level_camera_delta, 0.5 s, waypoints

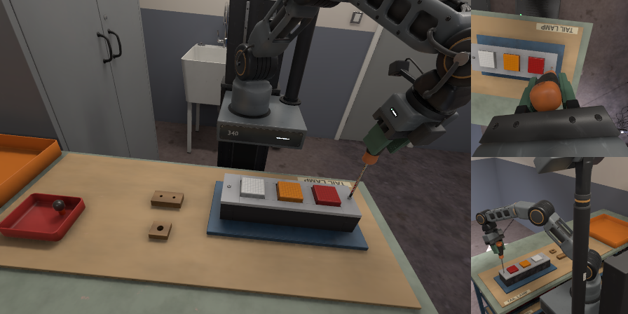R 301 219 384, -8 93 36, 97 0 23, 33. Base. Camera 461, 5 58 81, 100 -8 0

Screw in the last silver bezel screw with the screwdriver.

R495506501500548499467 B500500500
